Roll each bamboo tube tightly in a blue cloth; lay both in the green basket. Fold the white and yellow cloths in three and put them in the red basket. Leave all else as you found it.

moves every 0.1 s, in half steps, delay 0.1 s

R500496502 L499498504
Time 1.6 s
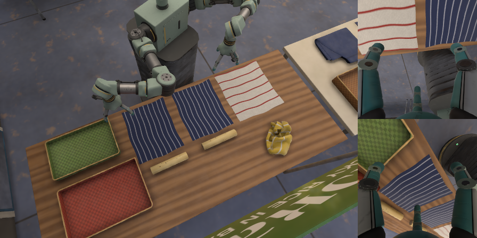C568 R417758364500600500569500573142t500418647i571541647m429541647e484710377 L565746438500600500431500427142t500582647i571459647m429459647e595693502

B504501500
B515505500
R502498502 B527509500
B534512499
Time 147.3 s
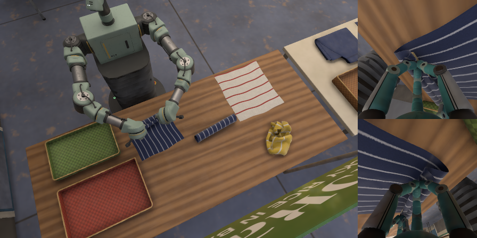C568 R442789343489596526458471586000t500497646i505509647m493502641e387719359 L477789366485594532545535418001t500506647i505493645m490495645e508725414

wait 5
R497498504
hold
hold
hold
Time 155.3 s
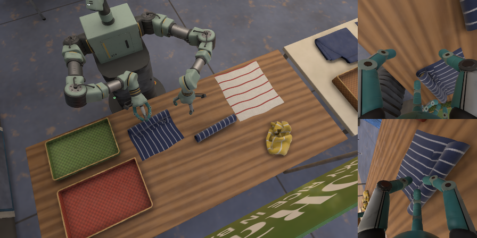C568 R452776360529571436468570563026t500479646i518511647m481510647e385705361 L511771379500600500543500410100t500558647i550471646m450471647e536713446

R499508526472498489500 L532498526
R499508524474498489500 L532496526500498500500
R497506524478498490500 L526496523
R498506520481500490500 L521496520
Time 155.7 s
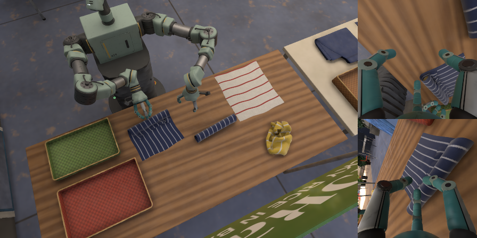C568 R453777364533556424472583549026t500479646i518511647m481510647e395706364 L517771384500600500544500410100t500558647i550471646m450471647e539713451

R497504516485500493500 L515498515
hold
R497500506494500499500
L500496502
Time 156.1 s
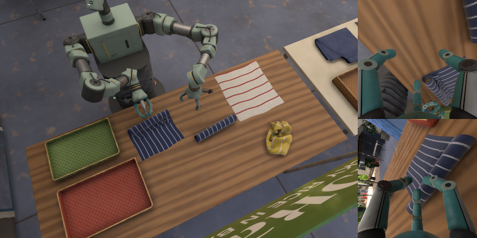C568 R453778366536548420476587542026t500479646i518511647m481510647e402707367 L520771386500600500544500410100t500558647i550471646m450471647e540713454

hold
hold
hold
Rt500503501m501500501
Rt500516500i495498501m501500504
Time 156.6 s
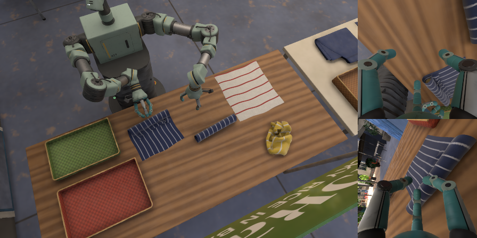C568 R453778367536547419476588540026t500479646i518511647m481510647e403707368 L521771386500600500544500410100t500558647i550471646m450471647e540713454

Rt500536495i496500506m503498506
Rt500544487i495501508m503497507
Rt500537484i496502506
Rt500520488m503498502
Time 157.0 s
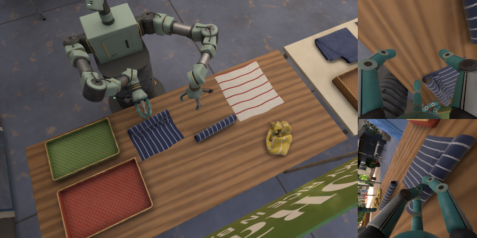C568 R453778367536547419476588540024t500519640i516512655m482510655e403707368 L521771386500600500544500410100t500558647i550471646m450471647e540713454

Rt500508494
Rt500504497
hold
Rt500492506
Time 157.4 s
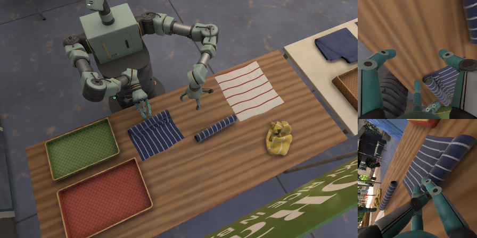C568 R453778367536547419476588541029t500532631i513513655m484508655e403707368 L521771386500600500544500410100t500558647i550471646m450471647e540713454

Rt500492506
Rt500492506
Rt500493504
Rt500493504
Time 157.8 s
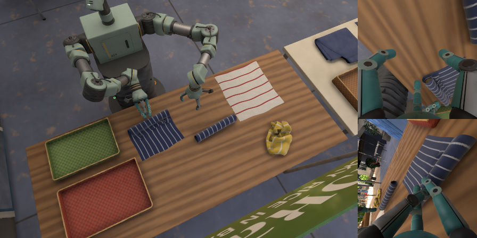C568 R453778367536547419476588541024t500525637i512513655m485508655e403707368 L521771386500600500544500410100t500558647i550471646m450471647e540713454

Rt500493504
Rt500492504
Rt500491504
Rt500491504
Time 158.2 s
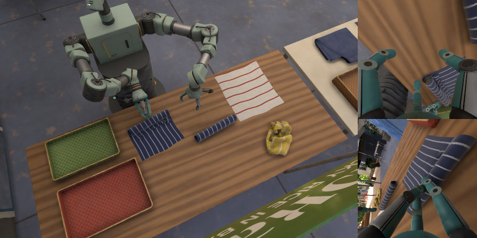C568 R453778367536547419476588541017t500515642i512513655m485508655e403707368 L521771386500600500544500410100t500558647i550471646m450471647e540713454

Rt500491504
Rt500491504
Rt500490503
Rt500490503
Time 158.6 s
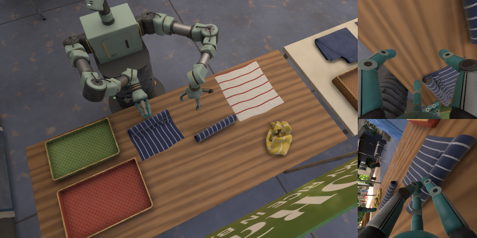C568 R453778367536547419476588541009t500503647i512513655m485508655e403707368 L521771386500600500544500410100t500558647i550471646m450471647e540713454

Rt500490503
Rt500490502
Rt500490502
Rt500490502
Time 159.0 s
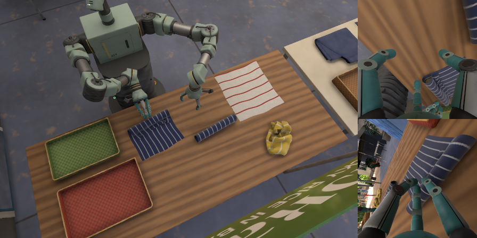C568 R453778367536547419476588541013t500491650i512513655m485508655e403707368 L521771386500600500544500410100t500558647i550471646m450471647e540713454

R496498501t500490501
Rt500493499
Rt500495498
Rt500495498
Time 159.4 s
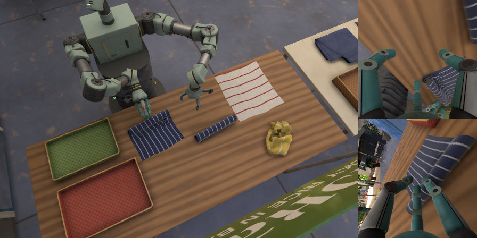C568 R453778367536547419476588540021t500480651i512513655m485508655e403707368 L521771386500600500544500410100t500558647i550471646m450471647e540713454

Rt500491499
Rt500489500
Rt500487500
R495506503499496496500t500486500
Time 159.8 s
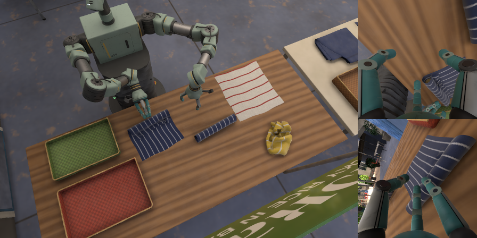C568 R453778366536547419476588541028t500469650i512513655m485508655e402707368 L521771386500600500544500410100t500558647i550471646m450471647e540713454

R493514503499494494500t500485500
R489522502498492491500t500485499
R489524502498490491500t500487498
R489526504498490491500t500491497
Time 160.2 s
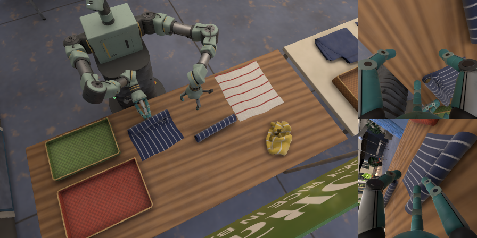C568 R452780367540545420477589539040t500451649i512513655m485508655e402709367 L521771386500600500544500410100t500558647i550471646m450471647e540713454

R489524504498490491500t500491497
R491518504t500495498
hold
Rt500498500
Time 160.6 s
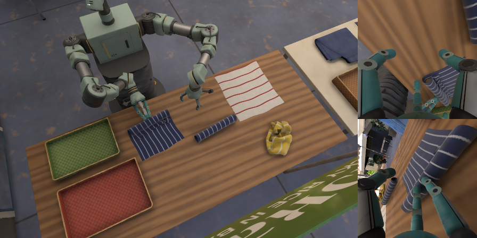C568 R451784367545543422479590537046t500441646i512513655m485508655e400715365 L521771386500600500544500410100t500558647i550471646m450471647e540713454

Rt500496500
Rt500496500
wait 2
R498500502
hold
R498502502
R497502504
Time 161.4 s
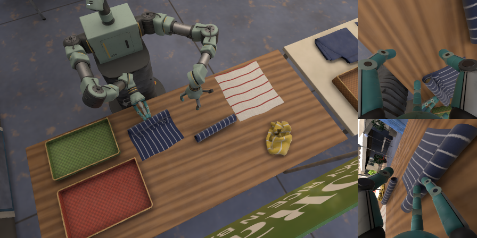C568 R451785367545542422479591537049t500437646i512513655m485508655e400716365 L521771386500600500544500410100t500558647i550471646m450471647e540713454

R497504504
hold
Ri500501500
hold
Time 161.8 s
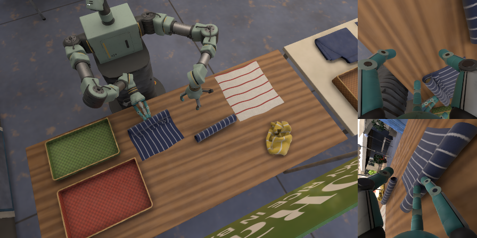C568 R451785367545542422479591537048t500437646i513511655m485508655e400717365 L521771386500600500544500410100t500558647i550471646m450471647e540713454

hold
R500498498
R503496493498498500500
R507496485
R508496481
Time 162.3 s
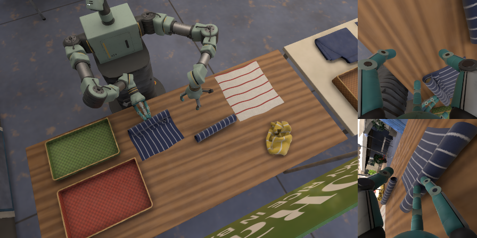C568 R452785367546542422479591537048t500437646i512510655m485508655e400717365 L521771386500600500544500410100t500558647i550471646m450471647e540713454

R510496480500500500500
R510496480
R498498502
hold
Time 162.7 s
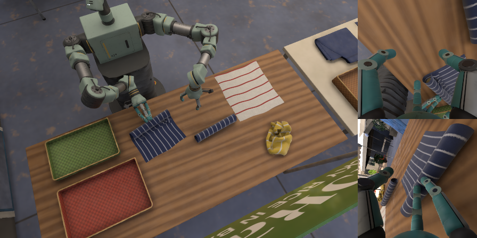C568 R454785363546542422479591536048t500437646i512511655m485508655e398716364 L521771386500600500544500410100t500558647i550471646m450471647e540713454

hold
hold
hold
hold
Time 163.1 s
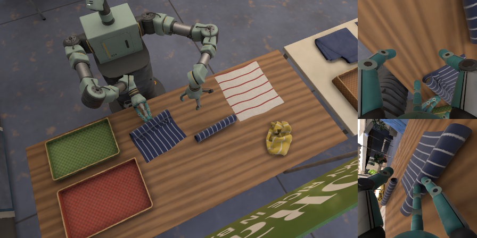C568 R453785364546542422479591536049t500437646i512512655m485508655e399716364 L521771386500600500544500410100t500558647i550471646m450471647e540713454

R498494502e491504494
R498490502e487510493
R498486500e481510490
R498484498500498500500e474510487
R499486494500494500500e474502489
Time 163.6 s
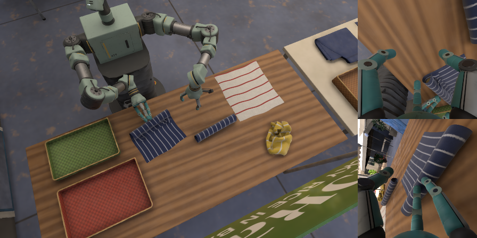C568 R453784364546542422479591536049t500437646i512512655m485508655e397717363 L521771386500600500544500410100t500558647i550471646m450471647e540713454

R500490490500490500500e470498488
R503492486500488500500e464494485
R501494482500488500500e460496484
R503494484500488500500e458506484
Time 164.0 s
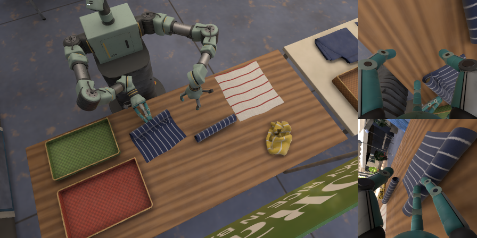C568 R453783363549542423477591536049t500437646i512512655m485508655e393717361 L521771386500600500544500410100t500558647i550471646m450471647e540713454

R500496488e464508485
R499496494
hold
hold
